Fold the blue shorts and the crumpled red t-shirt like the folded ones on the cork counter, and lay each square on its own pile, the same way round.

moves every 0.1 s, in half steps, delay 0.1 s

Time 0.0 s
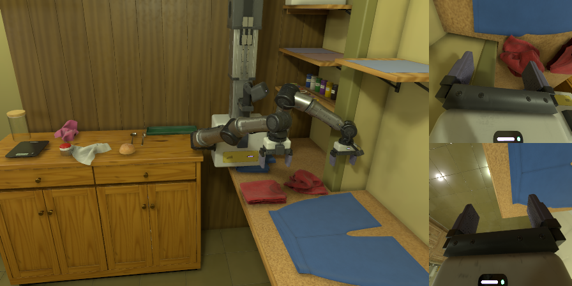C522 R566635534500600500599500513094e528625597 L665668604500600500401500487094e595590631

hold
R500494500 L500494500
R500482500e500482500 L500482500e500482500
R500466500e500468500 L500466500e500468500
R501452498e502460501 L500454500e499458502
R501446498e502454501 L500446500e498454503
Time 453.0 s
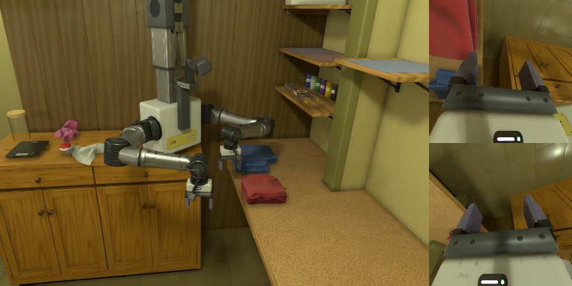C522 R491675519500600500400500504080e411623534 L526675602500600500401500487081e577642665

hold
hold
hold
hold
hold
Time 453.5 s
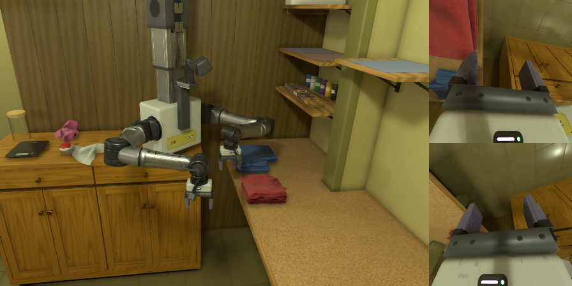C522 R491675519500600500400500504080e411622534 L526675602500600500401500487081e577642665

hold
hold
hold
hold
hold
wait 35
done
